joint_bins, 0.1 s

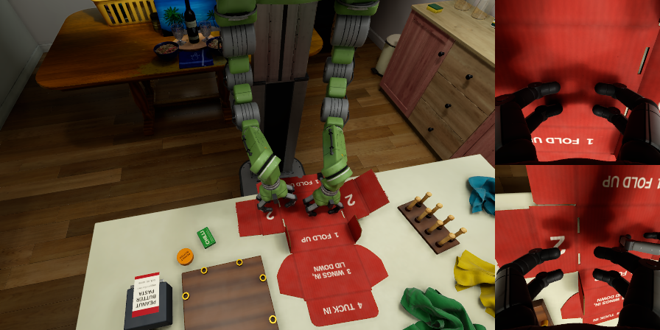R joints -4 -10 62 57 140 138 45, 505 -113 72, 1 21 -98, -2 98 21, 44, tips 18 -30 131, 18 30 131, -18 30 130, -18 -30 131. L joints -17 -2 53 47 42 -121 -31, 515 59 0, 1 -2 -100, -1 100 -2, 45, tips 18 30 130, 18 -31 130, -18 -30 131, -18 31 130. Torso joints 702. Base. Camera 968 -259 929, -61 5 -79, 12 99 -3

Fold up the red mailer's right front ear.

130 110 131 142 127 126 127 90 128 128 128 128 128 128 128 128 128 128 128 128 128 128 128 128 128 128 128 93 128 128 128 128 128 128 128 128 128 128 128 129 128 128 128 128
